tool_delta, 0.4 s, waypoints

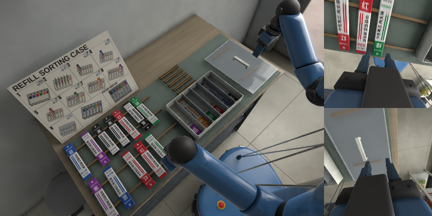R 419 721 689, -7 99 8, 76 0 65, 44. L 4 759 197, -11 99 13, 75 0 66, 44. Base. Camera 830, -4 87 48, 100 5 0

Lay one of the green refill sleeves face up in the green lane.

R500500500500500500500 L493499536 B500500500
